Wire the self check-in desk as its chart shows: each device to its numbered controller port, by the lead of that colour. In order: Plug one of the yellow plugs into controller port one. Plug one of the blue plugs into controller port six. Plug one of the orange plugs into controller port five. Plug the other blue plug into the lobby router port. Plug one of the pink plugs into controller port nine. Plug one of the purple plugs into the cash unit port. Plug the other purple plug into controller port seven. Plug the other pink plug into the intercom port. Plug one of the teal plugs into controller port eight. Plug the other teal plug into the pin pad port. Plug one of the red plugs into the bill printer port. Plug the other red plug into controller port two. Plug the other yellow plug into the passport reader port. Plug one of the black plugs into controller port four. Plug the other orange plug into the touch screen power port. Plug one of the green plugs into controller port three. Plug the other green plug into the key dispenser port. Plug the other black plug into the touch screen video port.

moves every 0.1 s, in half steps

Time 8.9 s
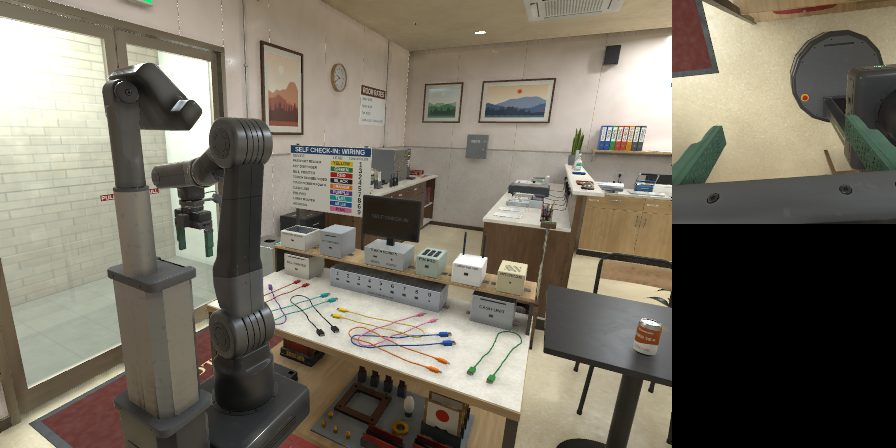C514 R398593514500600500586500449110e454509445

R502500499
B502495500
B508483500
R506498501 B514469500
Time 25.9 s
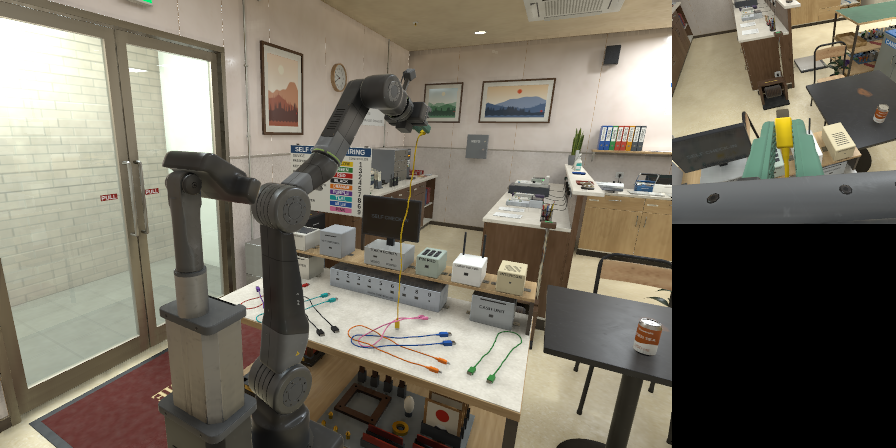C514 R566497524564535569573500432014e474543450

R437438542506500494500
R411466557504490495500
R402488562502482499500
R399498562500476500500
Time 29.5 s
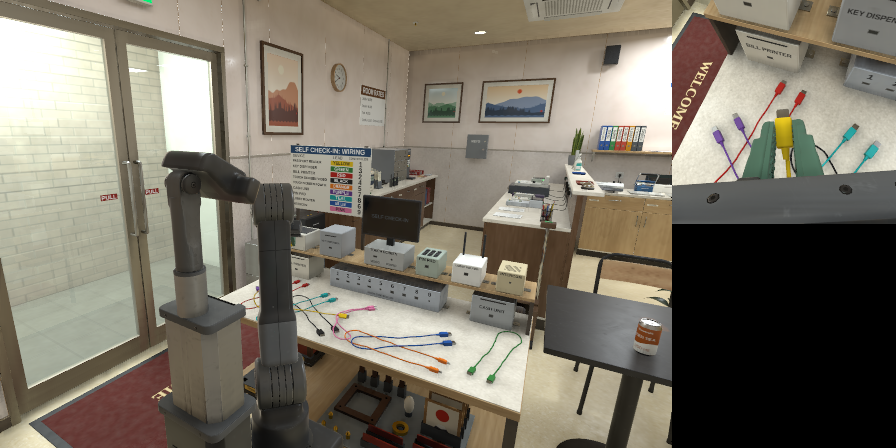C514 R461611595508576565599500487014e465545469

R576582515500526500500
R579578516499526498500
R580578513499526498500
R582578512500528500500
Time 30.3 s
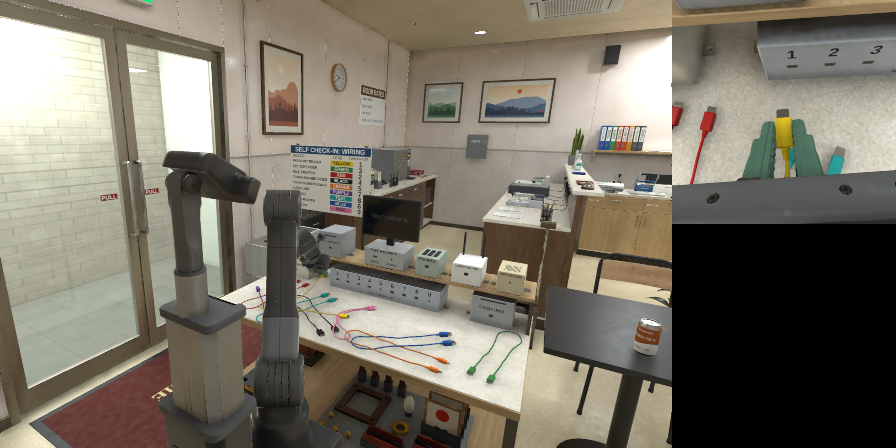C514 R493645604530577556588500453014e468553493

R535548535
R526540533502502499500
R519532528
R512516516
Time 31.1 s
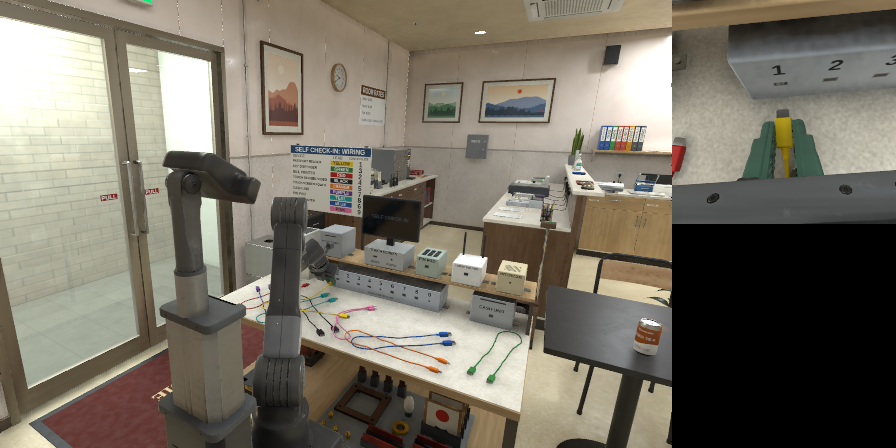C514 R500656612532577556587500451014e471560505

R511498519
R513498522
R512498521
R512498516
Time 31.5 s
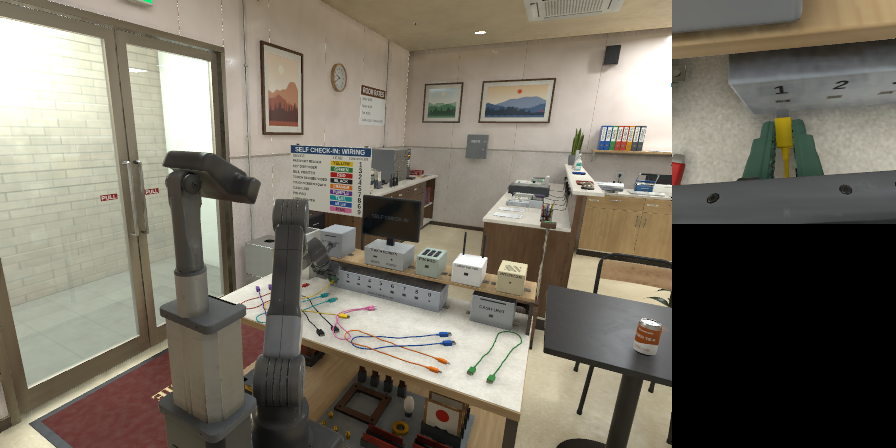C514 R502656617532577556587500451014e471562508

R512498516
R512500516
R511504519
R510504517
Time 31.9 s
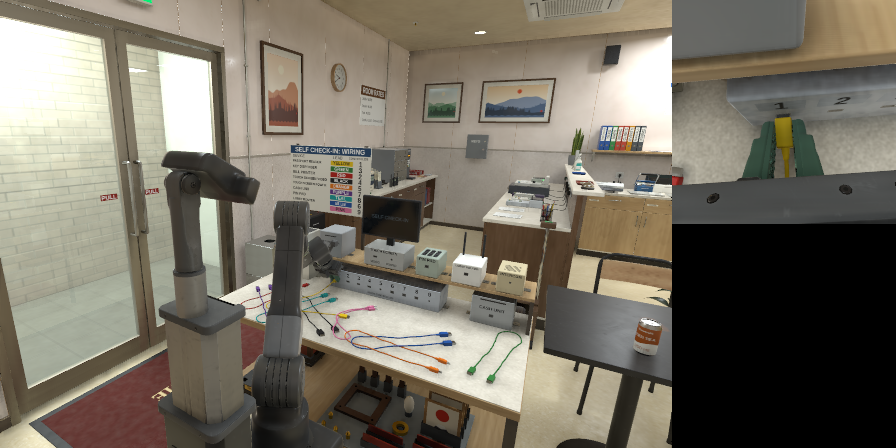C514 R504655620532577556587500451014e472564510

hold
hold
R501502502
R497500495
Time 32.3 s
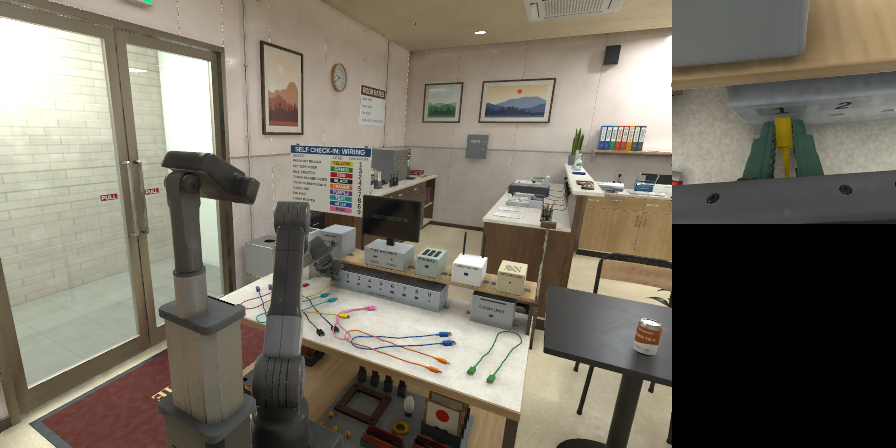C514 R505655620532577556587500451014e472564511

R497498495
hold
hold
R500498496500500500511
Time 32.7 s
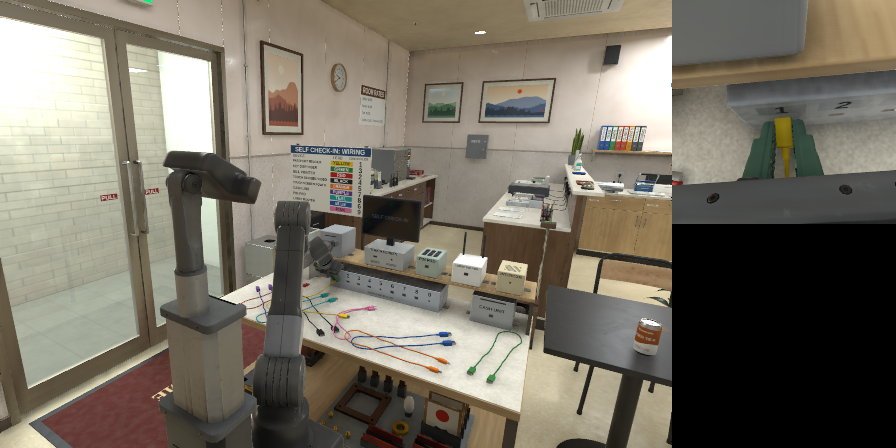C514 R505656620532576556587500450014e472564510

hold
hold
R498498497
R495488487
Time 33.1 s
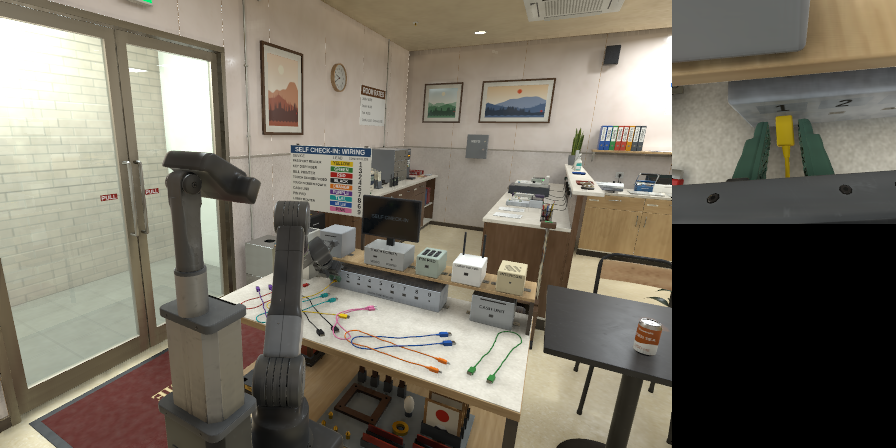C514 R504655620532576556587500451025e472563510

R484468470
R482450450500502500500
R489442437500504500500
R511452428500510500500
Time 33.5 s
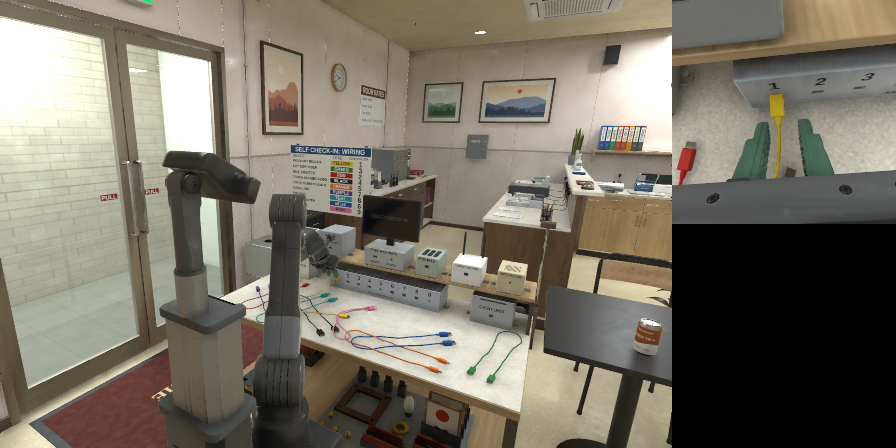C514 R501645609533576556586500449025e470557500

R542472422498516501500
R567492421498520501500
R578502424500522500500
R583508428500524500500
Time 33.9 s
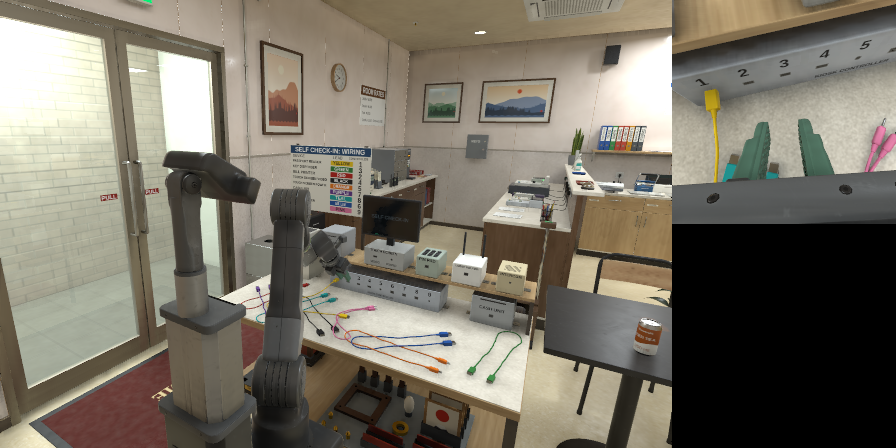C514 R516644592541577550577500436025e474551489

R583508428500524500500
R583508428500524500500
R583508428500524500500
R583510428499524498500
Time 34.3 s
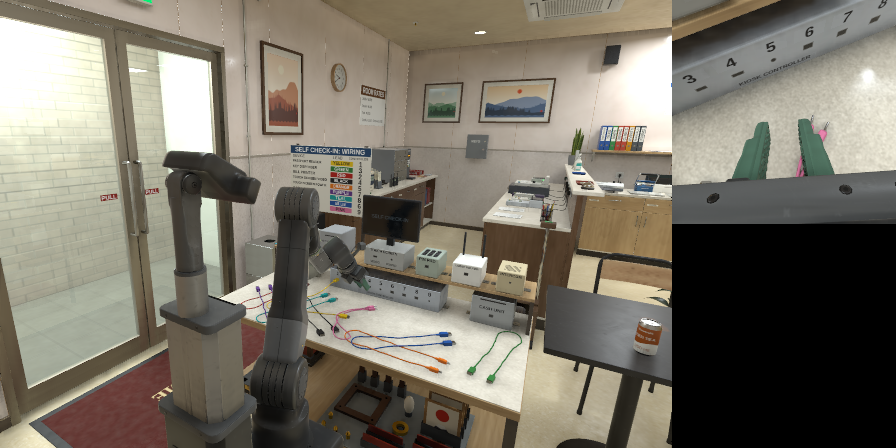C514 R534646577549577542565501424025e478550483

R583508428499524498500
R583508428500524500500
R582510426500524500500
R582510426500524500500
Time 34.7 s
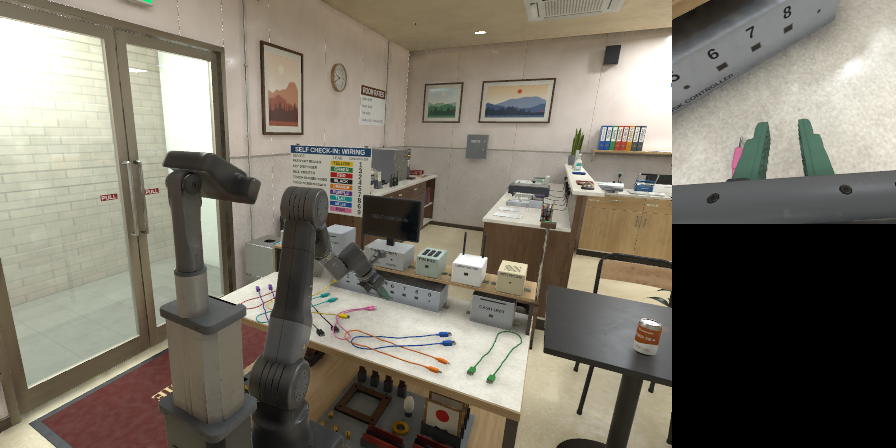C514 R552648562555577532550500414025e483549480

R582508426499524498500
R581508429499524498500
R581508429500524500500
R580510427500524500500
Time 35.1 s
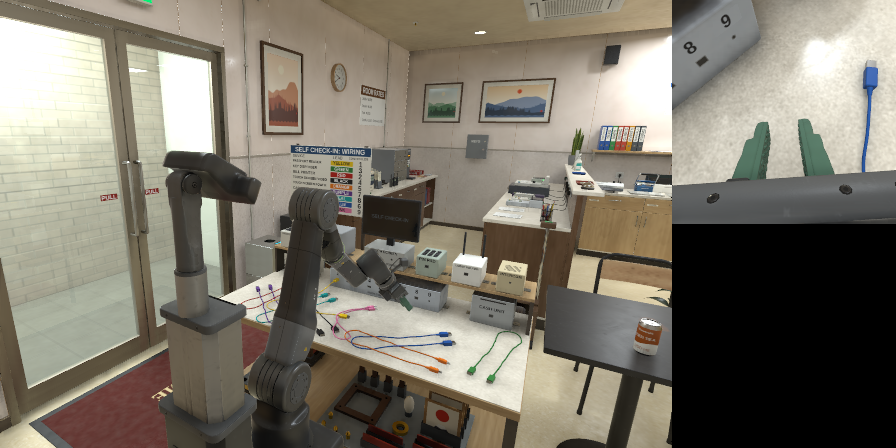C514 R570651546560577522534501406025e489549478

R580508427499524498500
R578508428499524498500
R574506433499522498500
R563506445500518500500
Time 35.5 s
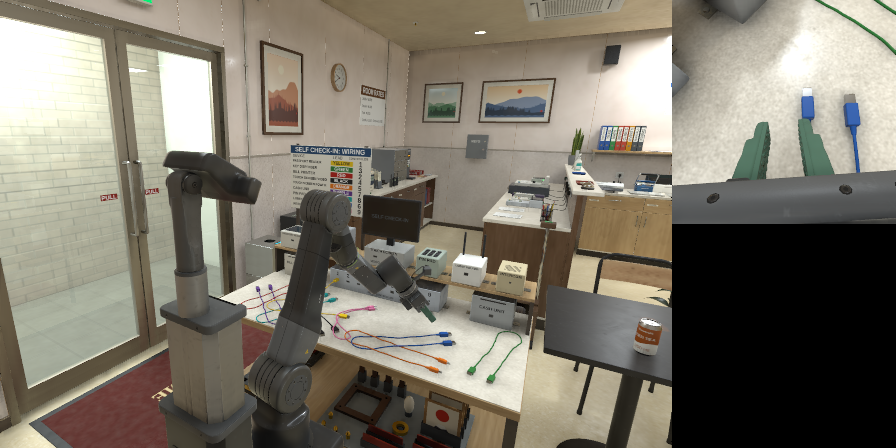C514 R587653532563577511518500402025e497551478

R546504459500514500500
R527502475499508498500
hold
R500498496
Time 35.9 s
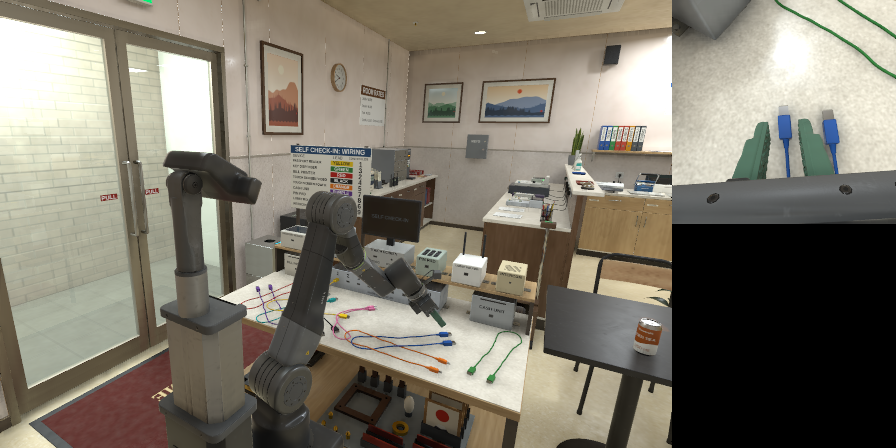C514 R592653527563577508513500401025e500552478

hold
R497498499
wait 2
R498498501
hold
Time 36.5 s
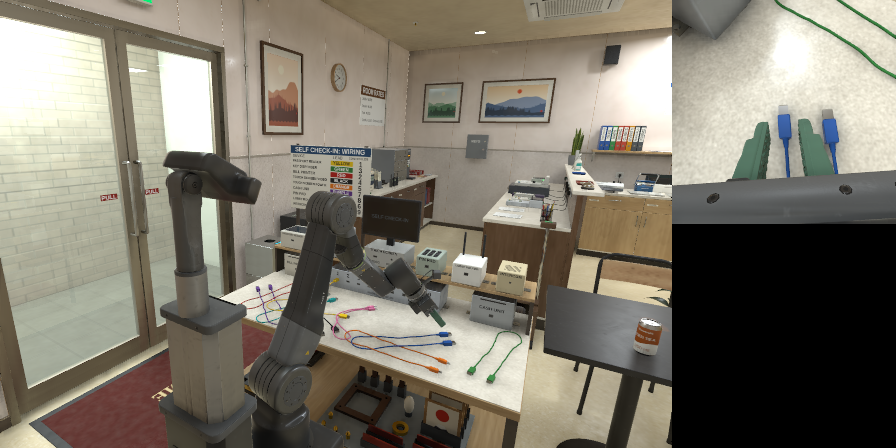C514 R592653527563577508513500401025e500551478

hold
R497500499
hold
R500502500
R509514499
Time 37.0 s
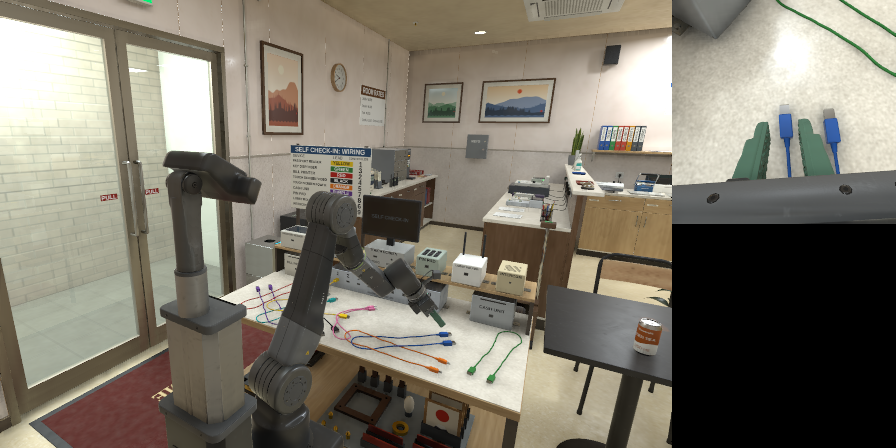C514 R592654528563577508513500401025e500552478

R516528500502500499500
R517536502
R512536500
R506530499
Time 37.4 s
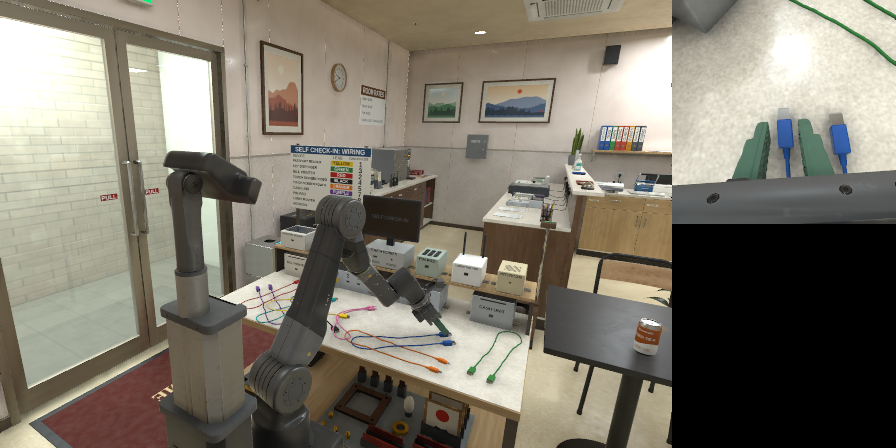C514 R596662528564577508513500401025e506555481

R502526499
R499514498
hold
R497500499
R497500499500500500474
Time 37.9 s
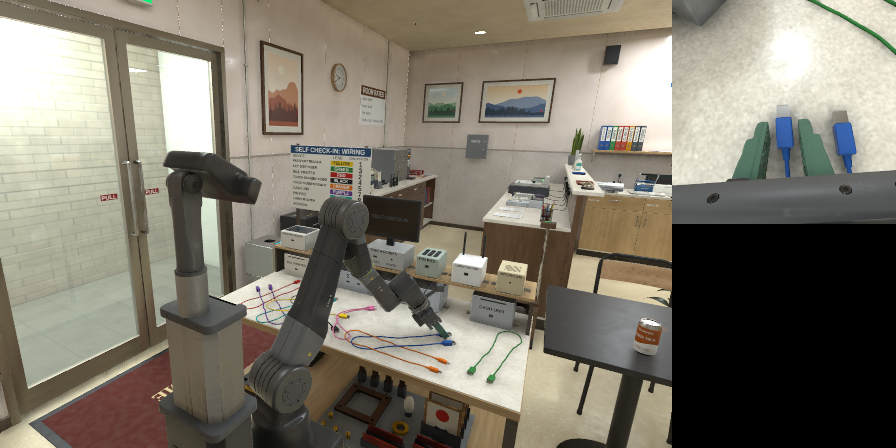C514 R596664528564576509513500401025e508556483

hold
hold
hold
hold
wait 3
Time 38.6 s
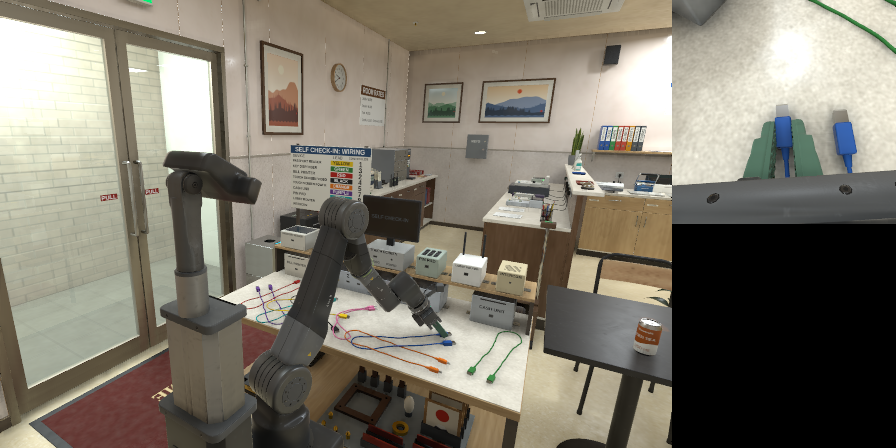C514 R596664528564576509513500401014e508556483

R499466498
R499430498500498500500
R494404497499496498500
R489396497500496496500
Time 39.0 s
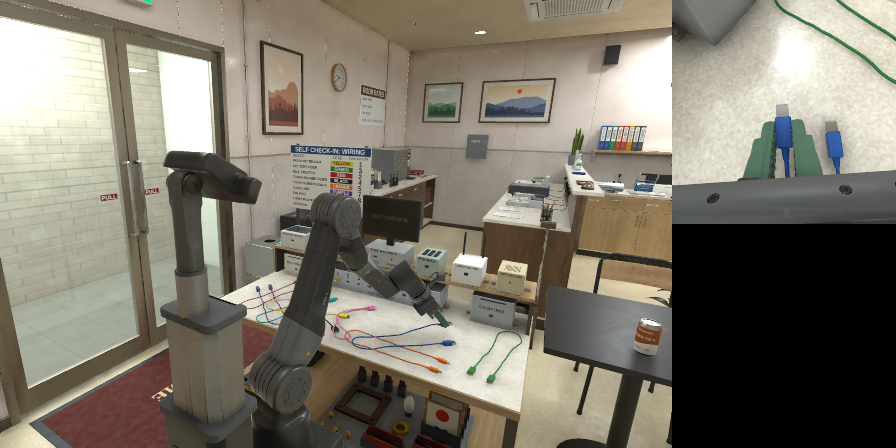C514 R595652528564576510515500401014e501552478

R485390495500494493500
R482388492502490492500
R480388493503488489500
R478388494503486489500
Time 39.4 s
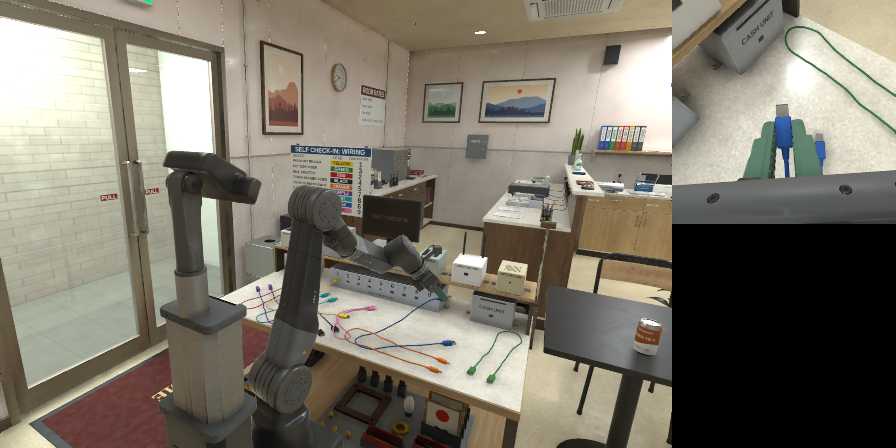C514 R592628527568572515522500402014e489546466

R478388494503486489500
R479386492503488489500
R479388492503488489500
R477388493503486489500
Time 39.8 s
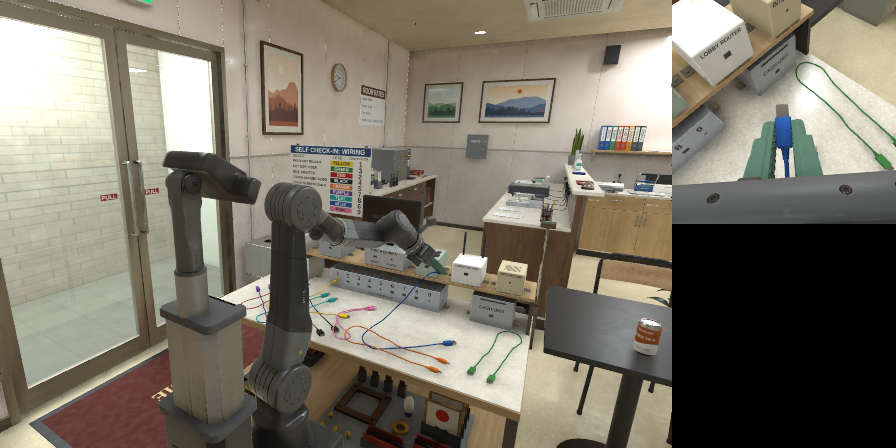C514 R587604525571566524531500405014e478543454

R478388494505486488500
R478386494506486490500
R478388494504486491500
R477388493506488490500
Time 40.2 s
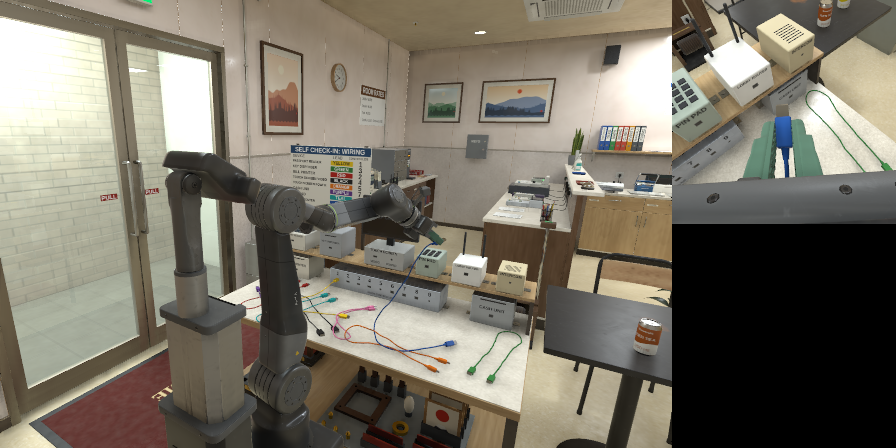C514 R582580524573559534542500409014e470543445

R478388494506488490500
R476388495506486490500
R476388495506486490500
R477388493506486490500
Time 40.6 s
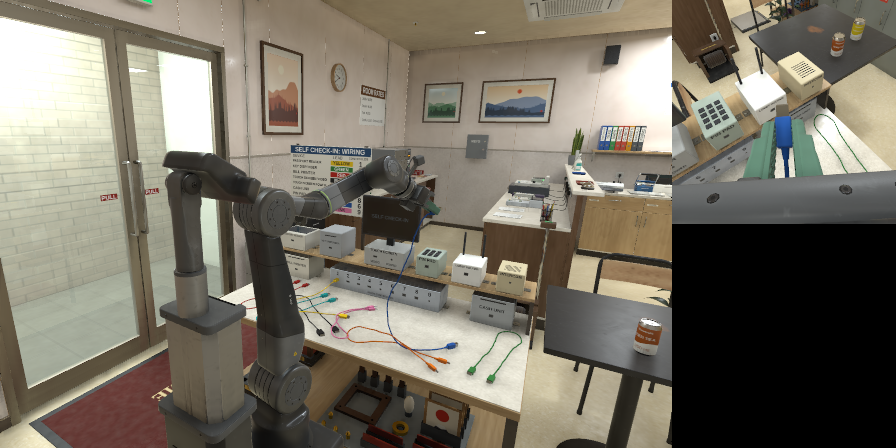C514 R577555522574552543550500414014e465543440

R477388493506486490500
R478388494506488490500
R476388495507488491500
R476388495508486490500
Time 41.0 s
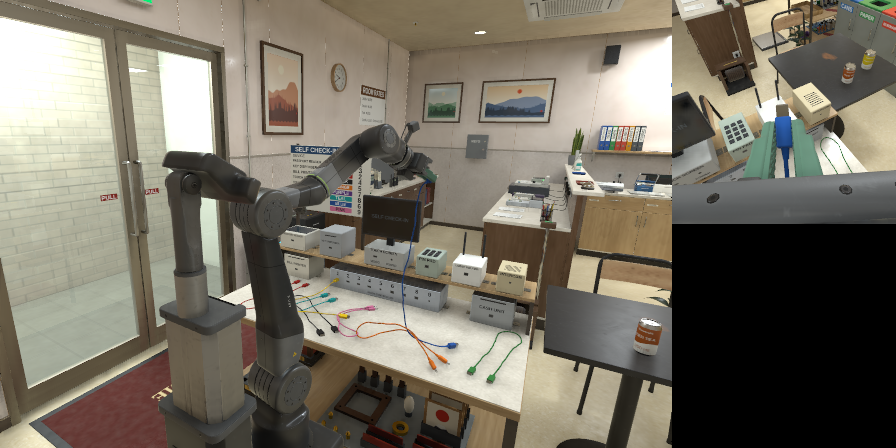C514 R572531521573545552558500419014e464543439

R478386494508486490500
R480392493507486491500
R495416487504488495500
R512452481502490499500
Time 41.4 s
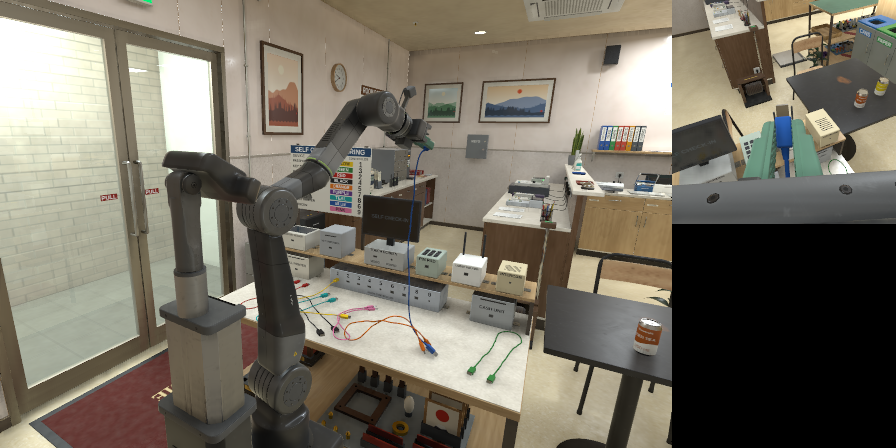C514 R569509519569538561566500425014e468543443

R531518482498496504500
R544576484492504507500
R546602484490508511500
R545604485489508513500
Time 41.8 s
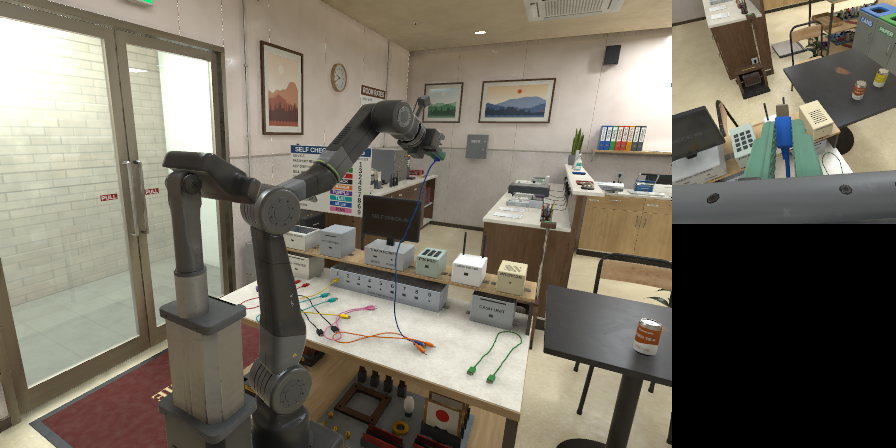C514 R577521515567544559566500425014e468543444

R546606487489508513500
R546606487490508511500
R544604488490508511500
R543604486491508512500
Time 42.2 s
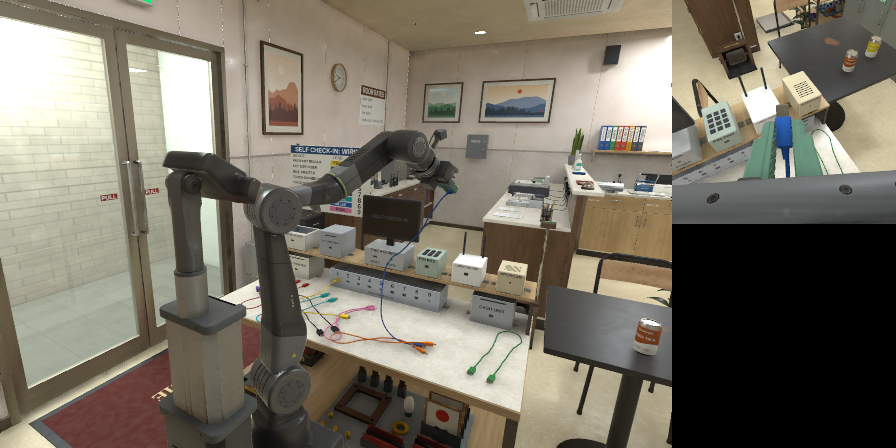C514 R587543513566554552562500421014e469543445

R545604485491508512500
R545604485491508512500
R543604486491508512500
R543604486491508512500
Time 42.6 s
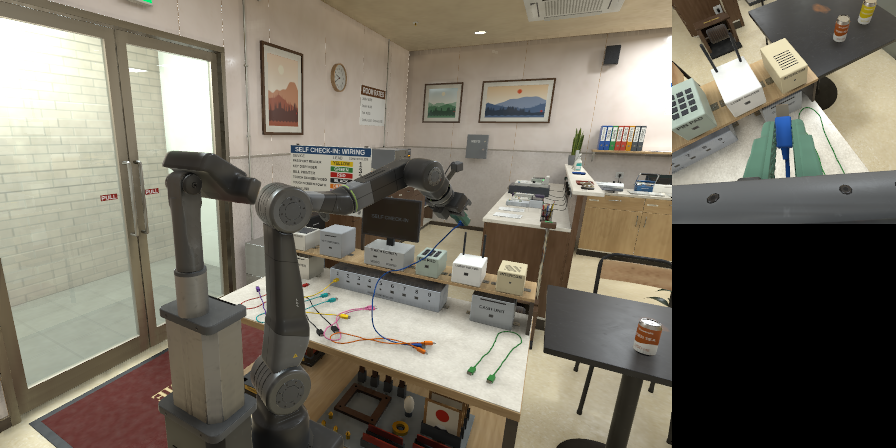C514 R597566510563563545557501418014e475543449

R541604490491508512500
R537606492491506512500
R525606504493504511500
R507606517493500511500
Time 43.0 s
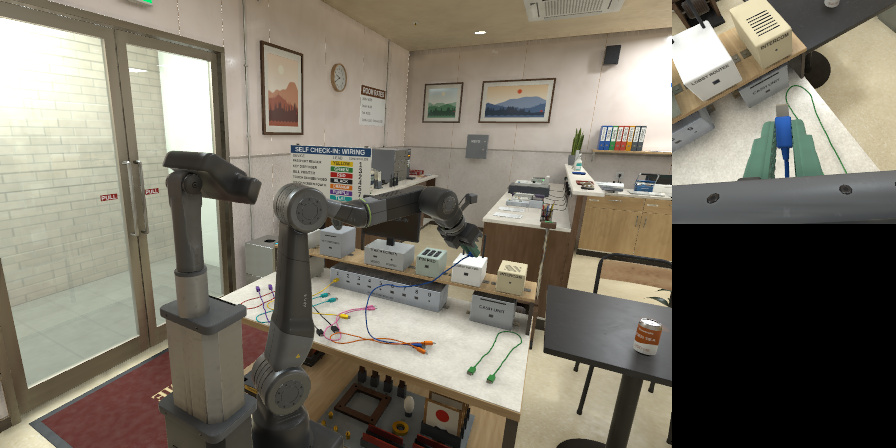C514 R606590508559571538553501415014e484544454

R485600534493496509500
R467590550494490506500
R446574562498486504500
R434562569499484503500
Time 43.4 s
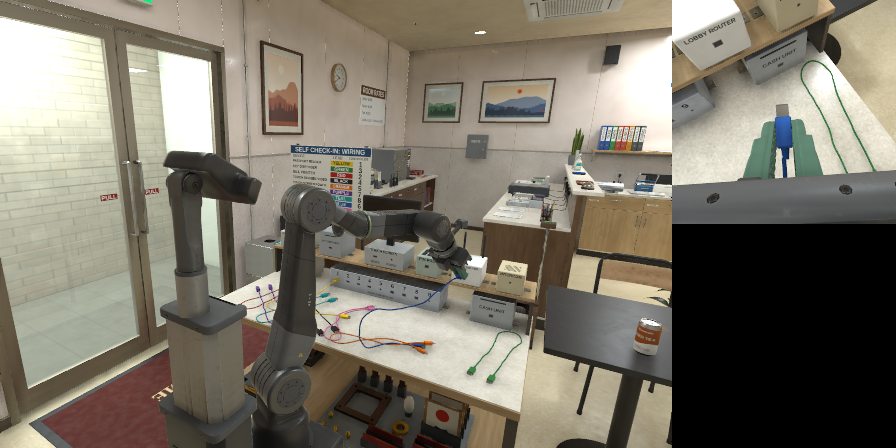C514 R600610519553576538558500419014e487545458

R428554570500484500500
R426550571500482500500
R425548574501482502500
R427548573501482502500
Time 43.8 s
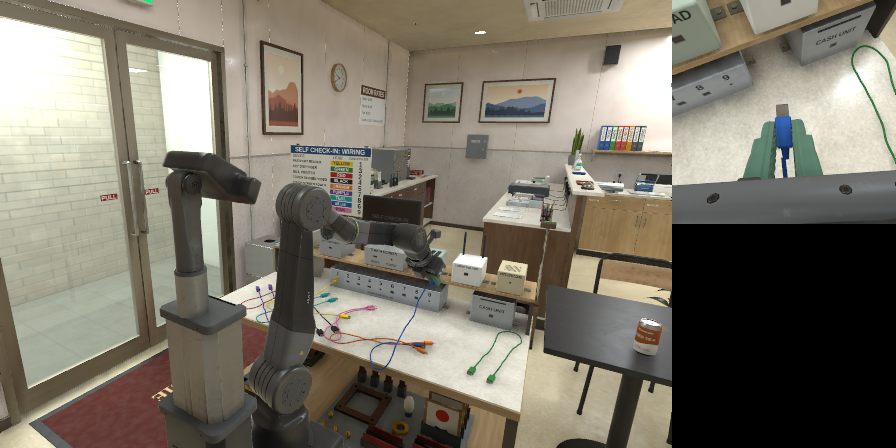C514 R584621534548576544568500427014e484544460

R427550573500482500500
R427550573500482500500
R427548573501482502500
R426548571501482502500
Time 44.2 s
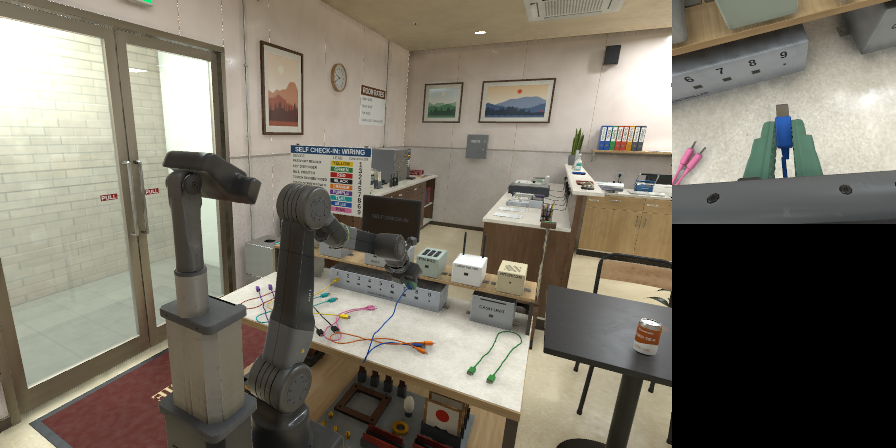C514 R568632550541576550577500436014e484545465

R426550571500482500500
R429550572500482500500
R438550571500482500500
R453550567501486502500
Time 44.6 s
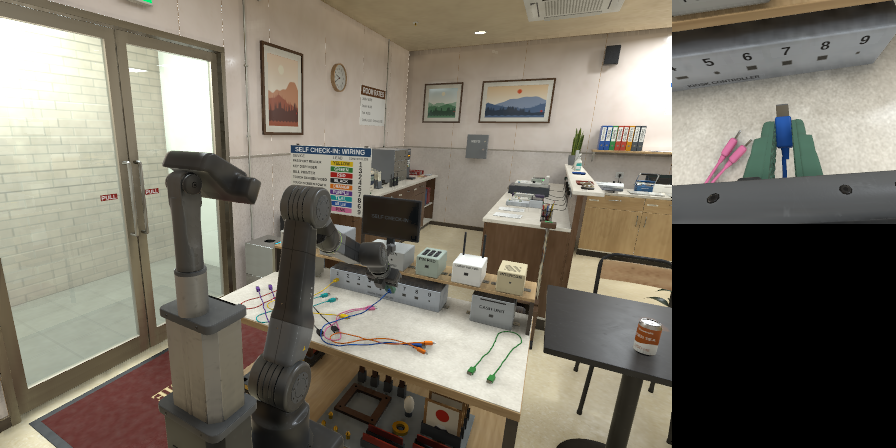C514 R553643566535577554585500447014e485547475

R480550561501492502500
R503548552500496500500
R514540540
R517530532
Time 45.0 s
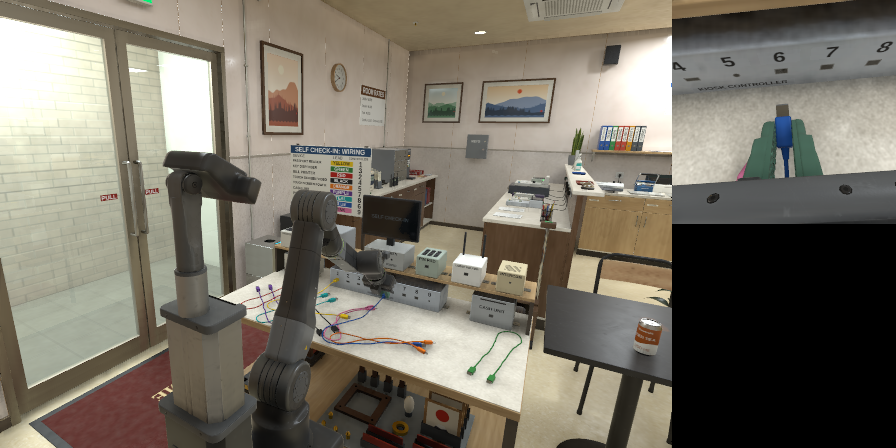C514 R552654578532577555587500450014e489552487

R510516517
hold
R500498496
hold
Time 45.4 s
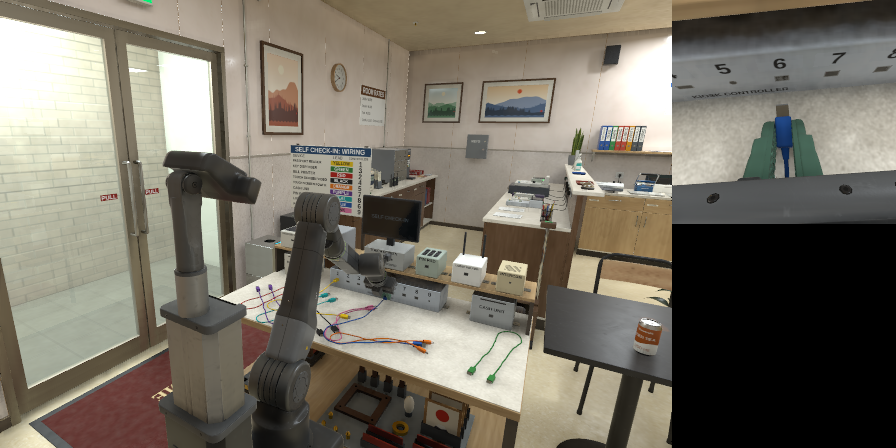C514 R554656580532577556587500450014e491554490

hold
hold
R501498497
hold
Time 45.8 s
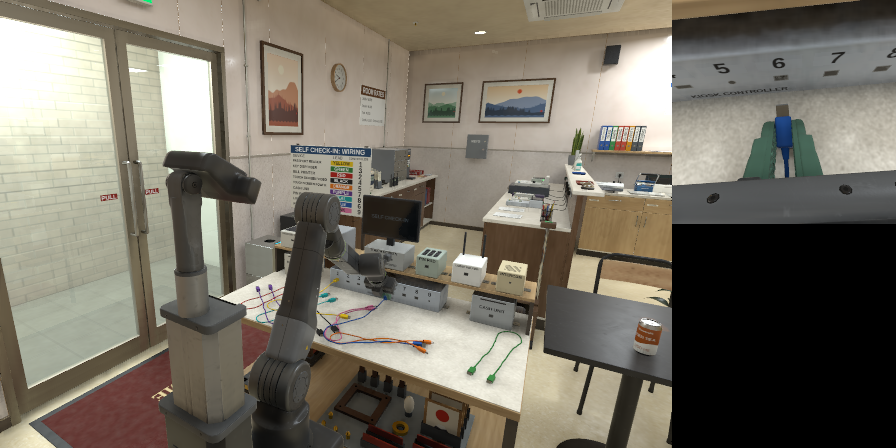C514 R554656580532577556587500450014e491554490

R501498497
hold
hold
hold
R504498507
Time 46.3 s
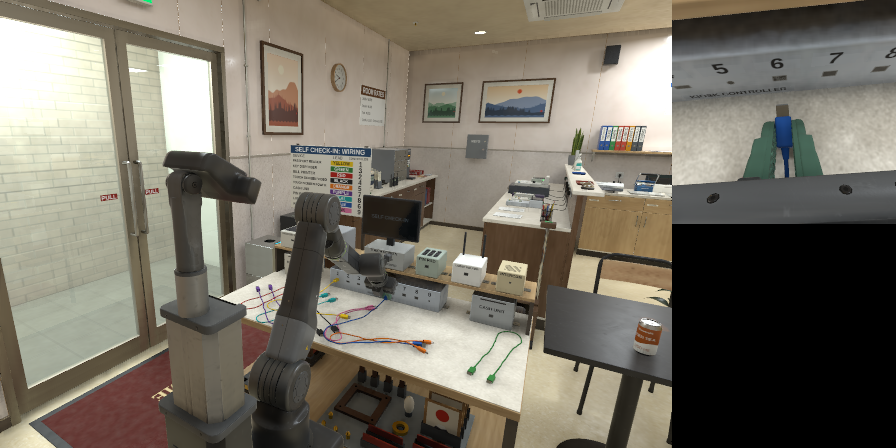C514 R554656580532577556587500450014e491554490

R507498517
R509498520
R511498519
R510498517
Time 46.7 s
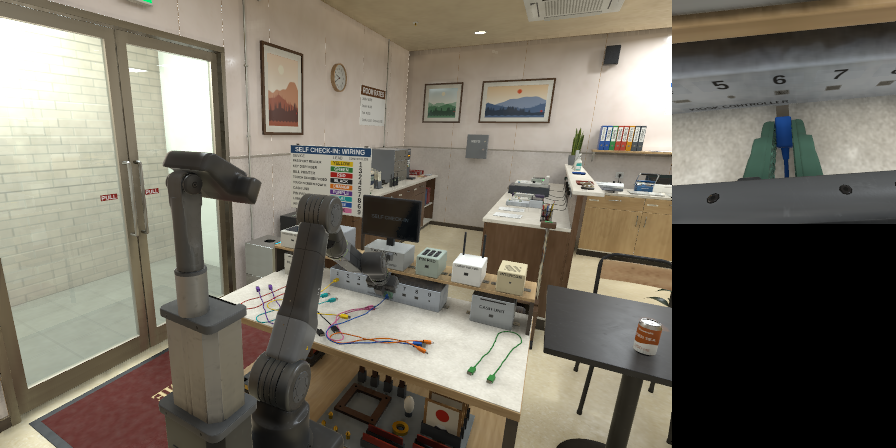C514 R556656584532577556587500450014e493556493

R509498516500498500500
R508496514
R508498514
R510502517
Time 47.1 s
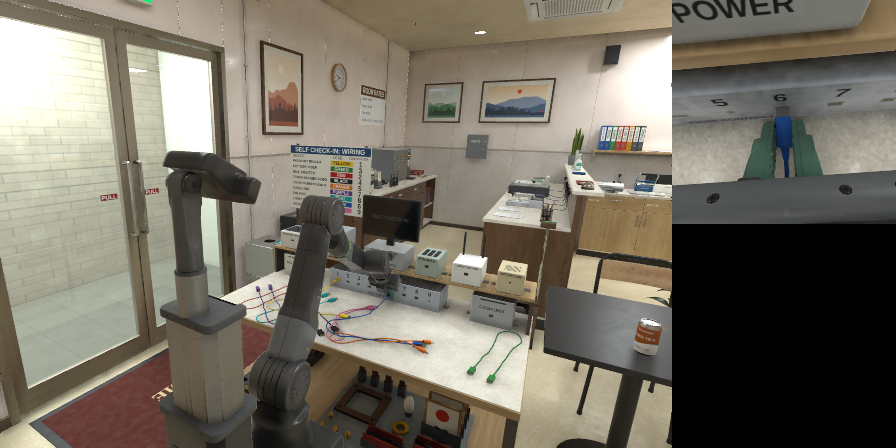C514 R558656587531577556587500451014e494557495

R512504521
hold
R506504510
hold
hold
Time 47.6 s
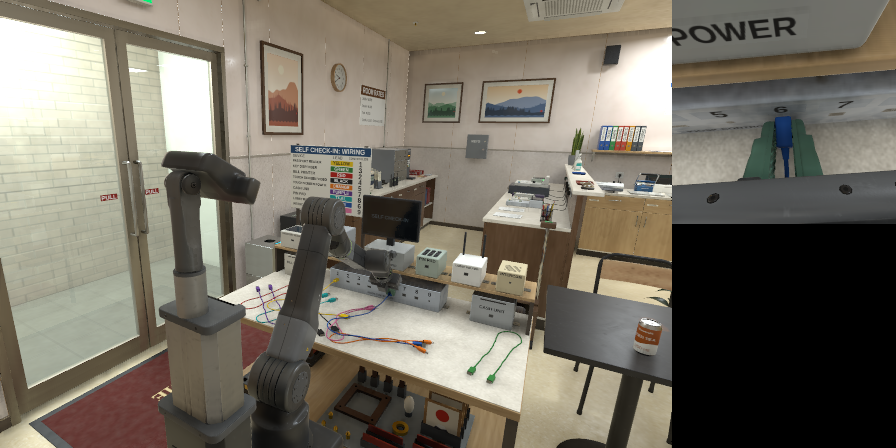C514 R559656589531577556587500451014e495558497

R500502500
R498500497
R497500495
hold
hold
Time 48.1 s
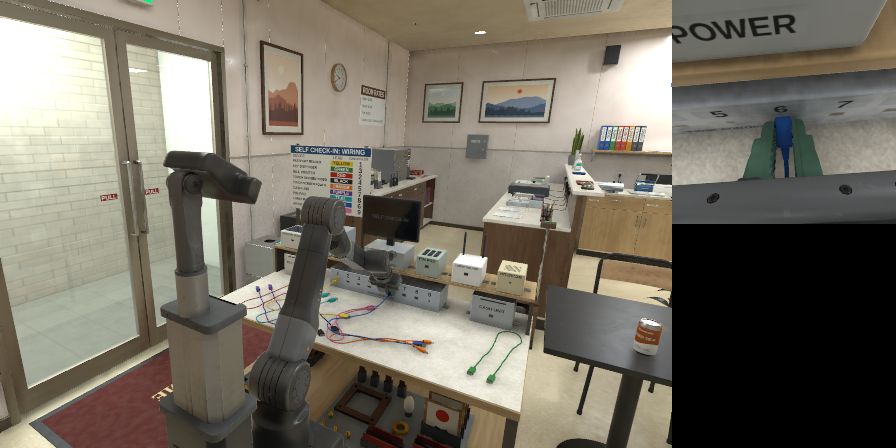C514 R559656589532576556587500451014e495558497

R497498495500500500510
hold
hold
hold
R498498497
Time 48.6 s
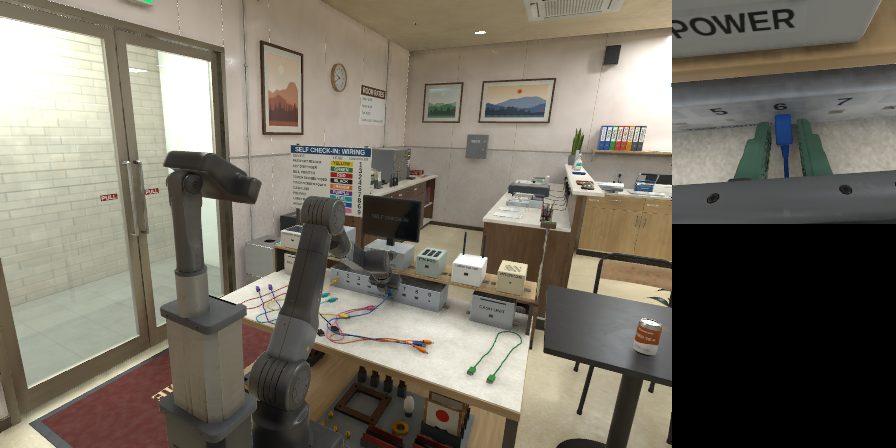C514 R559656589532576556587500451024e494558496

hold
R494488490
R483466471
R475448450500504500500
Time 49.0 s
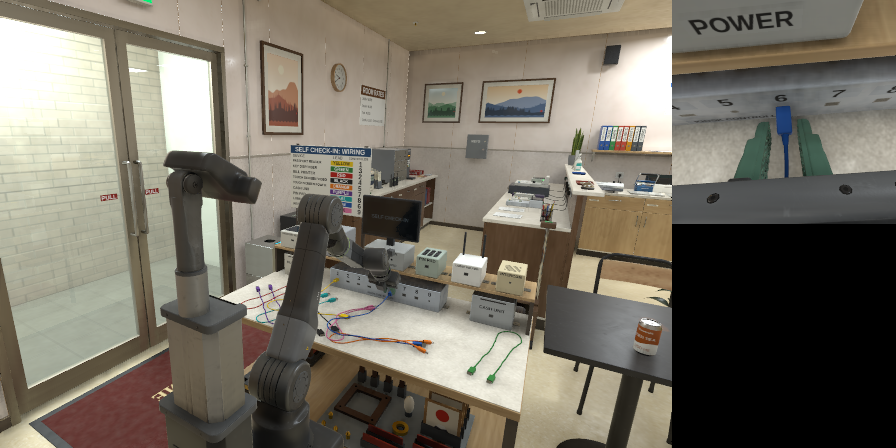C514 R557652585532576556587500451024e493556493

R475442434500510500500
R487454426500518500500
R502476425500528500500
R514496429500536500500
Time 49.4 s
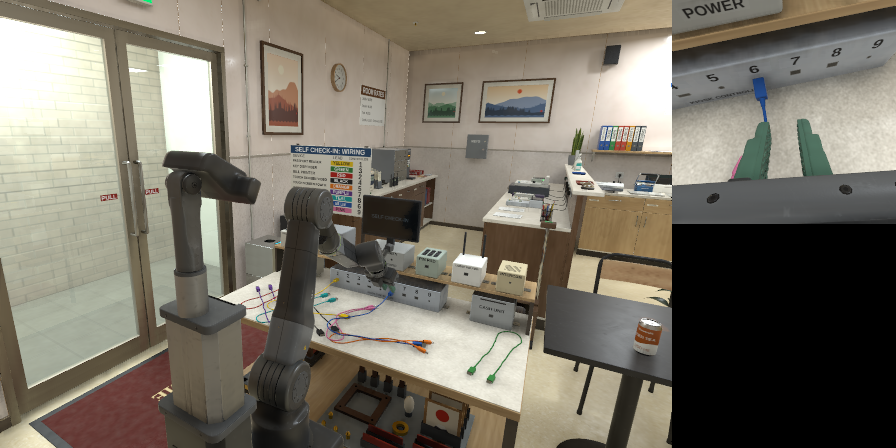C514 R555644569540577550578500437024e486549479

R517504434500538500500
R519508438500538500500
R521510437500540500500
R521510437500540500500
